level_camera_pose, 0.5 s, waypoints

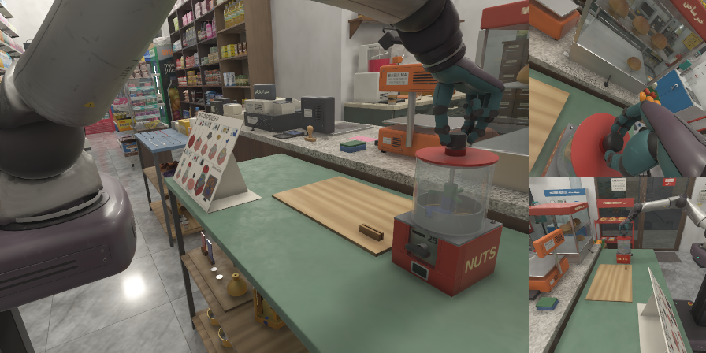R 326 125 535, 0 100 -1, 97 0 23, 28, tips 16 26 124, 24 68 125, 6 68 125, -10 40 65, -22 39 59. Base. Camera 391, -2 31 95, 100 7 0
R582531384500600499597500523028t500500500i500500500m500500500r500500500l500500500 B500500500

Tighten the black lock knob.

R582531384500600500574500433010t501513497i499494499m500495498r500500494l501501495
